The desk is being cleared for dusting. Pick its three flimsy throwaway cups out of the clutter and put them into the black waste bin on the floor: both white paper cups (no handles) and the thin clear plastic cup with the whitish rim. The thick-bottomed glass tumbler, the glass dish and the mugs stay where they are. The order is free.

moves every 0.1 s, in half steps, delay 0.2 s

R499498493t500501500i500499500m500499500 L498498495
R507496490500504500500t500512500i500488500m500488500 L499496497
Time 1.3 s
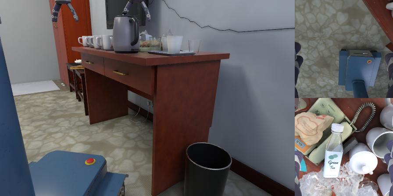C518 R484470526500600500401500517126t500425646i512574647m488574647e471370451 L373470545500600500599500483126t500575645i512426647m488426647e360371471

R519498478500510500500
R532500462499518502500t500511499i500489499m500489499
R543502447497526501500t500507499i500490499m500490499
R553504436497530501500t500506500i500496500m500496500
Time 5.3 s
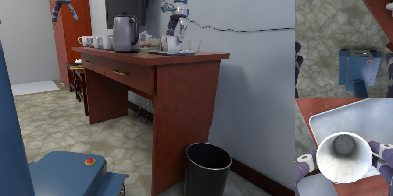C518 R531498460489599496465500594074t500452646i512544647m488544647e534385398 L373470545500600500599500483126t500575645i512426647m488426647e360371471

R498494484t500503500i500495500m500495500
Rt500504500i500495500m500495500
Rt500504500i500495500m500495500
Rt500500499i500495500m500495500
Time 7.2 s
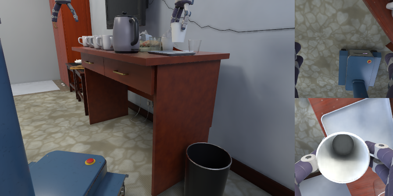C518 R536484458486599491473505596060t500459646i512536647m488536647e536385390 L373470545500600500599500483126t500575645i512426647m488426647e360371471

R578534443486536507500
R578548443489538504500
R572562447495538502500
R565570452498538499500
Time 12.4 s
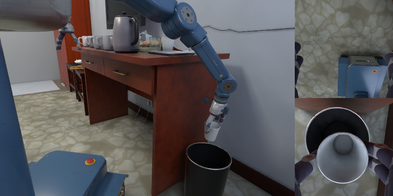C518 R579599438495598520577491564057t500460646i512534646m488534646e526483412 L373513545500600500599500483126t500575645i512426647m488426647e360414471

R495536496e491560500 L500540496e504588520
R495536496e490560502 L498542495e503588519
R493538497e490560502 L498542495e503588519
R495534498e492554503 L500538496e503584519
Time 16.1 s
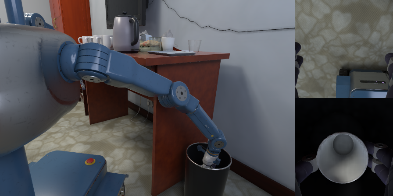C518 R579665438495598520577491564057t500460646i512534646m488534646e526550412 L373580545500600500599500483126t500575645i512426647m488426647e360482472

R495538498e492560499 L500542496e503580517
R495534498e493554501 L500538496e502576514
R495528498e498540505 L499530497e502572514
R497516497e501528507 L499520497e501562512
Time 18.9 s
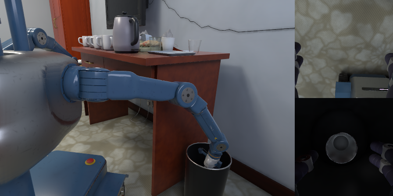C518 R579665436491598519575494566082t500450646i512549646m488549646e533548411 L373594545500600500599500483126t500575645i512426647m488426647e360497472

R500376491498476519500t500496500i500504500m500504500
R508376493498478514500
R511374496499480513500m500504500
R511374500502480510500i500502500
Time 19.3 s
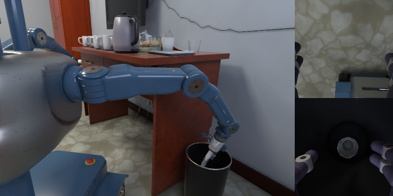C518 R577641435474596515562504578085t500448646i512550646m488550646e538532399 L373594545500600500599500483126t500575645i512426647m488426647e360497472

R510374502503480508500
R509374504503480503500
R509374504502480501500
R509374504502482496500
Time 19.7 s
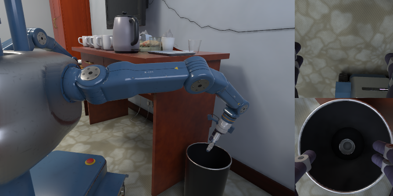C518 R581617437467594512550506587089t500446646i512553646m488553646e539526389 L373594545500600500599500483126t500575645i512426647m488426647e360497472

R509374504501482494500
R506376505501482494500
R506374505500482491500
R504378506499484488500
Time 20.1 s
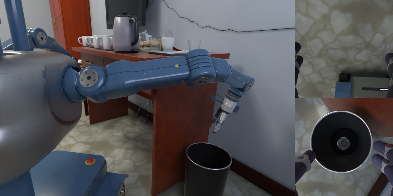C518 R584593439468594509538504592090t500446646i512553646m488553646e539519386 L373594545500600500599500483126t500575645i512426647m488426647e360497472

R504378506499484487500
R502380505502484486500
R499380506503484484500
R499380506504484482500
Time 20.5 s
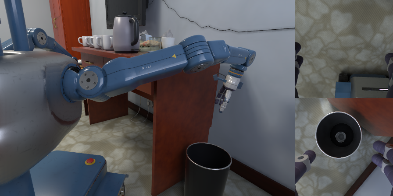C518 R587568442476597506527501596090t500446646i512553646m488553646e536509388 L373594545500600500599500483126t500575645i512426647m488426647e360497472

R497382507503484479500
R497382507504484477500
R494382508506486476500
R491386509507486475500
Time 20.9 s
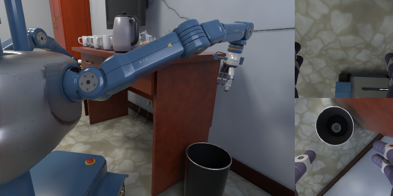C518 R588547444487599506517496599090t500446646i512553646m488553646e532498390 L373594545500600500599500483126t500575645i512426647m488426647e360497472

R491384511508484473500
R487384514510482474500
R484386517510482472500
R478388525509480471500
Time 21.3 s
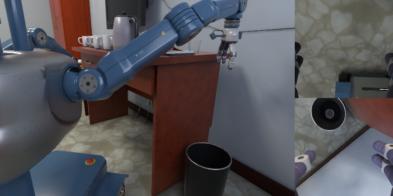C518 R588520448506599511503489599090t500446646i512553646m488553646e525487390 L373594545500600500599500483126t500575645i512426647m488426647e360497472

R473394532509478471500
R465408544509474471500
R459418552506472472500
R453438562503470475500
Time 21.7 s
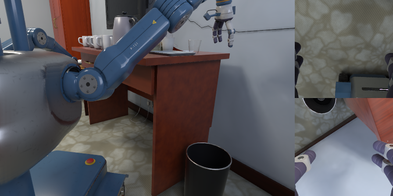C518 R584497455524595519485484598090t500446646i512553646m488553646e517477392 L373594545500600500599500483126t500575645i512426647m488426647e360497472

R448456573502468477500
R445478578499468478500
R445492578498470479500
R446506577497470481500
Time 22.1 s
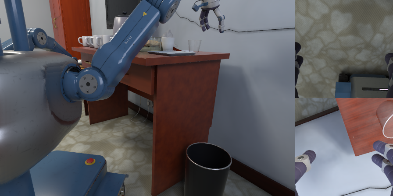C518 R575484469535590527461488591090t500446646i512553646m488553646e509470396 L373594545500600500599500483126t500575645i512426647m488426647e360497472

R450514567498474484500
R458518556499478488500
R467518544500482491500
R475516532499486493500
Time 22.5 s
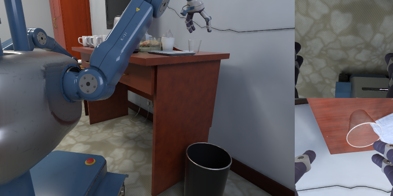C518 R565485484541586532445496583090t500446646i512553646m488553646e502466399 L373594545500600500599500483126t500575645i512426647m488426647e360497472

R482512520500490496500
R490506509501494498500
R496502500
hold
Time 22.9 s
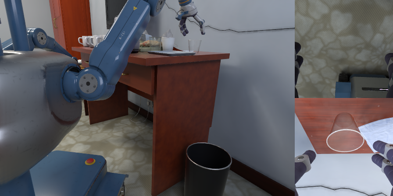C518 R560489493542584535436500577090t500446646i512553646m488553646e499465401 L373594545500600500599500483126t500575645i512426647m488426647e360497472

hold
hold
hold
R499500493
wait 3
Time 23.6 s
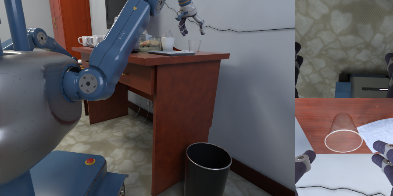C518 R560489493541584536435500576090t500446646i512553646m488553646e499465401 L373594545500600500599500483126t500575645i512426647m488426647e360497472

R503518499
R508536506t500506500i500495500m500494500
R512550508
R510550507i500495500
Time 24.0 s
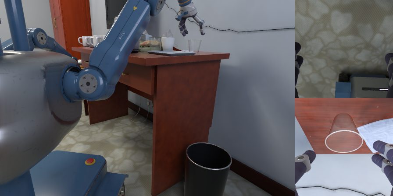C518 R560490493542584536435500576090t500446646i512553646m488553646e500465400 L373594545500600500599500483126t500575645i512426647m488426647e360497472

R507540503i500495500m500494500
R506530501i500495500
R503518499t500501500
Rt500503500i500497500
